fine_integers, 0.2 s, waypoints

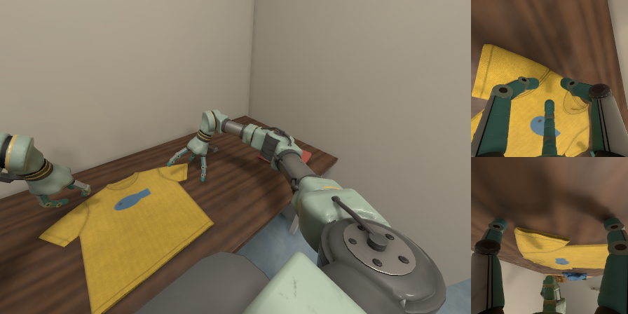R 641 -227 837, 15 53 -83, -79 57 22, 142, tips 0 -81 148, 79 51 141, -71 41 147. L 705 152 881, 36 0 -93, 93 0 36, 41, tips 0 29 147, 24 -14 146, -25 -14 146. Base. Head -39 37. Camera 93 -56 1303, 61 -50 -61, -63 -78 0
64130,-22720,83709,-11513,24302,6126,14210,0,-8100,14759,7885,5102,14080,-7080,4086,14669,70487,15223,88119,20209,20170,3746,4103,0,2898,14651,2416,-1398,14640,-2481,-1431,14642,0,0,0,-6820,6532

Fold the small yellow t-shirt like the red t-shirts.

66913,-17512,83165,-15036,23288,3021,14210,0,-8148,14670,6885,4002,14780,-7068,4079,14675,70492,15260,88128,20209,20167,3748,4148,0,2846,14587,2442,-1425,14650,-2517,-1443,14652,-4,2,1,-6821,6533
